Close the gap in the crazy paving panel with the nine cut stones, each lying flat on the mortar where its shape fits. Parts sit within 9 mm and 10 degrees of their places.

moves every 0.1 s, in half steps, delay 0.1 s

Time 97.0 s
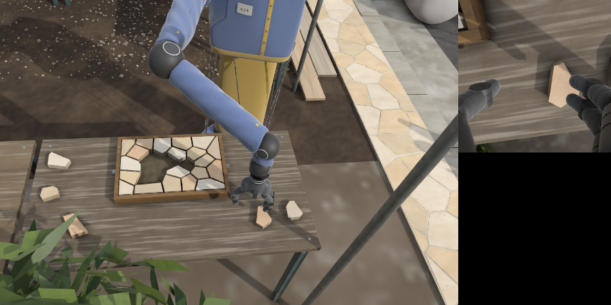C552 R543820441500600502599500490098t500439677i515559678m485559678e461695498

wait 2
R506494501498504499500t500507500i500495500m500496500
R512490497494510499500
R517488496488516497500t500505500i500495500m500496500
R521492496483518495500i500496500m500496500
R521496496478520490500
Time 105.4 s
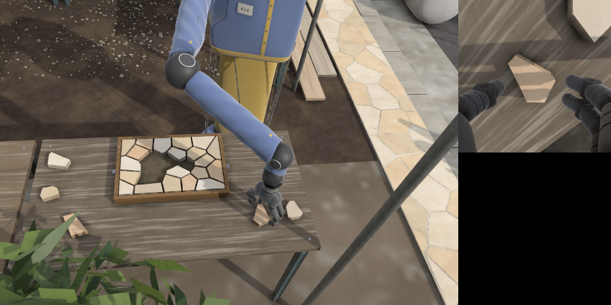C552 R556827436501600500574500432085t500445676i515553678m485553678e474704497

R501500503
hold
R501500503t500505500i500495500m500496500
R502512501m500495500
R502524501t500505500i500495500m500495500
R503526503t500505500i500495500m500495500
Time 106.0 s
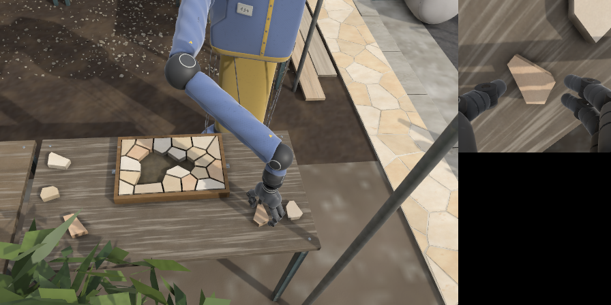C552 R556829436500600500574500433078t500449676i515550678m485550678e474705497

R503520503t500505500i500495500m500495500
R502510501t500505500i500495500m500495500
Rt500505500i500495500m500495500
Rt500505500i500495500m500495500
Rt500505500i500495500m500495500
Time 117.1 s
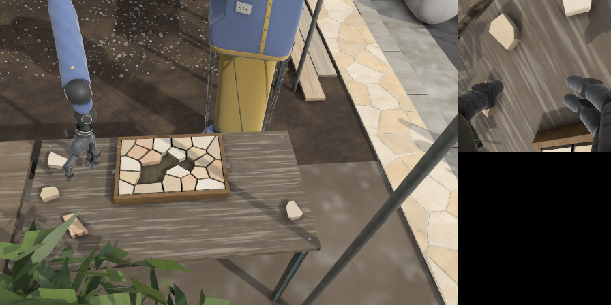C552 R370817466481594473543533584088t500444676i515555678m485555678e356688584

R419506460528514480500
R427508462525514483500
R432512466522514485500
R437514468516512487500
R440522472510512491500
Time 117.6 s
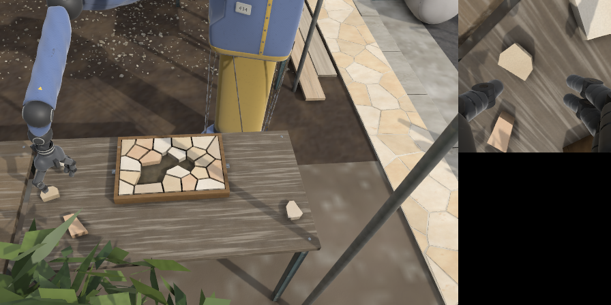C552 R350820456497600497558504582088t500444676i515555678m485555678e367690562

R449528476506510496500
R469530486502506501500
R488526497
hold
R501500503499502502500
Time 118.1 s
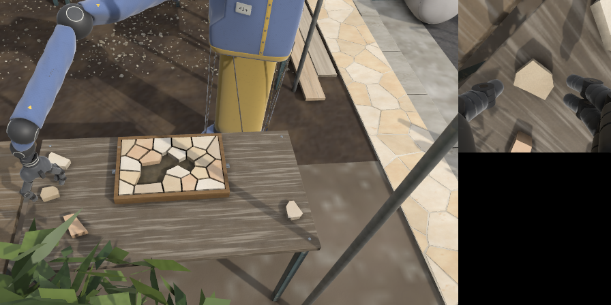C552 R341827452501600501562499578088t500444676i515555678m485555678e377699548

hold
hold
R503510499500504500500t500506500i500495500m500495500
R503524497500506500500
R504528500500506500500t500506500i500495500m500495500
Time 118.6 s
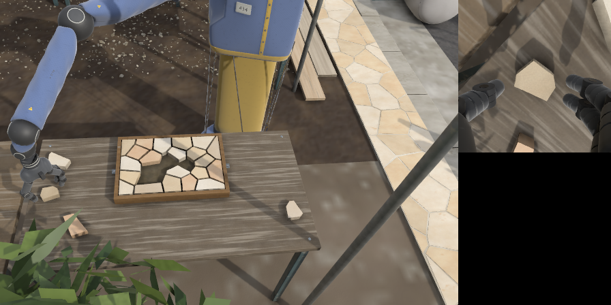C552 R341829451501600501564499577083t500446676i515553678m485553678e378700547

R504520502t500505500i500495500m500495500
R503508503t500505500i500495500m500495500
R503502503t500505500i500495500m500495500
Rt500505500i500495500m500495500
Rt500505500i500495500m500495500
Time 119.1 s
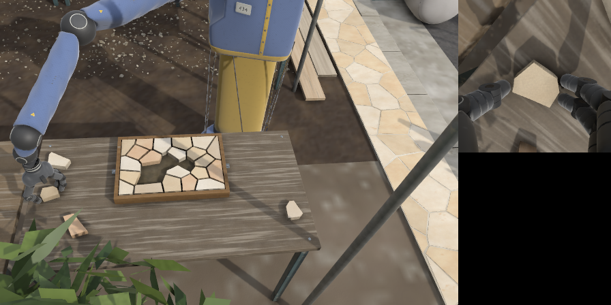C552 R341834451501600501566499575068t500454676i515546678m485546678e380704545

Rt500504500i500495500m500495500
Rt500504500i500495500m500495500
Rt500503500i500498500m500498500
Rt500510499i500493499m500493499
Rt500518496i500487497m500487497
Rt500520495i500484497m500485497
Rt500521495i500483497m500483497
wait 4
R502494505
hold
hold
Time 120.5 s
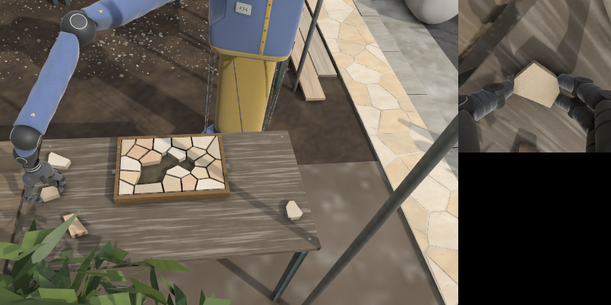C552 R341834451501600501566499575058t500459676i515541678m485541678e380704545

hold
R511470505e503488497
R522448510500504500500e492470509
R547440518498510499500
R576446526499516497500
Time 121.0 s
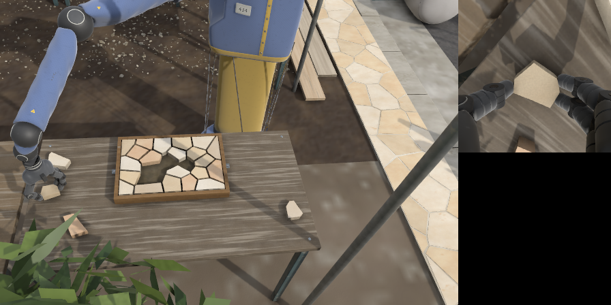C552 R343830452500600500566499575058t500459676i515541678m485541678e377699548

R597460533500520496500
R604468532501520494500
R609478534501522492500
R609480534500522491500
R611482535500522491500
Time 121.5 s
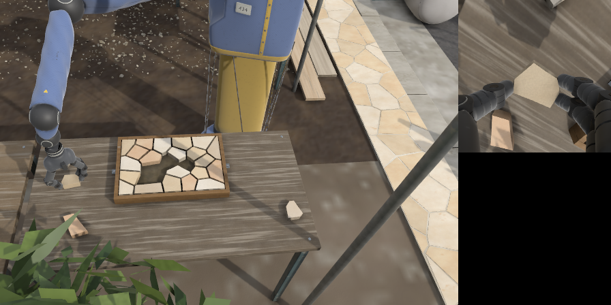C552 R363821458503600499577499564058t500459676i515541678m485541678e367693562

R609484536501522494500e488500519
R609486534501522492500e491500511
R612488533501522492500e497506512
R614488534501524492500e495508507
R611490535503522493500
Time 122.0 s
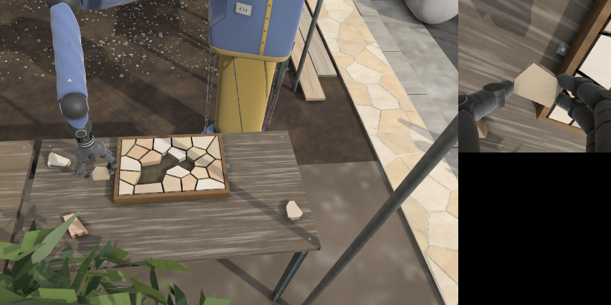C552 R394817468508600497589494545058t500459676i515541678m485541678e363693569

R609492536503522493500
R609494536501522492500
R611494535501522492500
R609492534501522492500e505512489
R611494535503522493500e509512484
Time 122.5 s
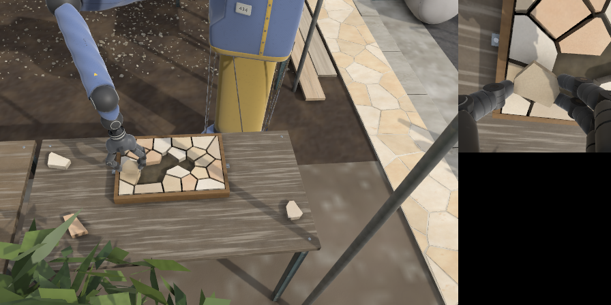C552 R419816476512599496595490528058t500459676i515541678m485541678e362696570

R609496536503522493500e510512482
R610498537504522491500e511516479
R611498535502522490500e514516478
R609498534503522493500e515518476
R606496533503522493500e520514469
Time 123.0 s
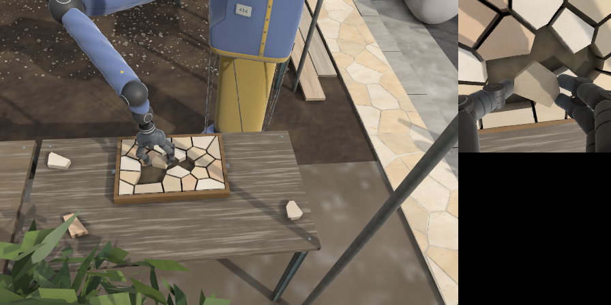C552 R450816486517598495598483506058t500459676i515541678m485541678e365699565

R595506532503518493500
R575502524501514494500
R551508518502510496500
R528512510502506496500
R513506506
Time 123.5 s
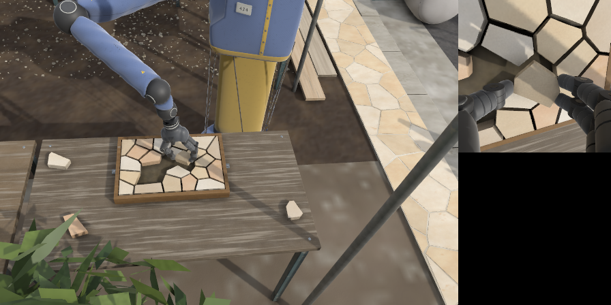C552 R472818493521598494597479490058t500459676i515541678m485541678e370703557

R505500504
hold
hold
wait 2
R503498499
hold
